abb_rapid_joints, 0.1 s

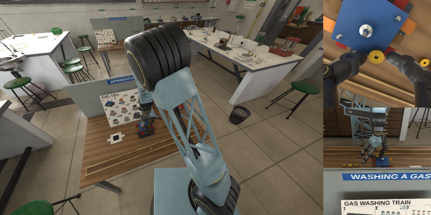R joints -47 31 -19 120 19 32 61, 533 289 892, 0 0 -100, 70 -72 0, 30, tips 0 -28 175, 30 119 162, 0 25 178, -30 118 163. Torso joints 492. Camera 20 201 1643, 69 -2 -73, -3 -100 0
MoveAbsJ [-46.7,30.7,-18.5,120.2,18.5,31.7,60.5], vmax, fine, tool0;
g_MoveTo 30.1;
Set_thumb [0.0,-28.3,175.0];
Set_index [30.3,118.9,162.1];
Set_middle [0.0,25.1,177.9];
Set_ring [-30.3,117.6,162.9];
Set_torso [491.6];

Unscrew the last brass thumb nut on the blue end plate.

MoveAbsJ [-52.2,31.8,-25.1,120.2,24.9,32.8,81.0], vmax, fine, tool0;
g_MoveTo 25.2;
Set_thumb [0.0,-25.3,176.0];
Set_index [30.3,124.7,156.3];
Set_middle [0.0,20.1,177.9];
Set_ring [-30.3,124.6,156.5];
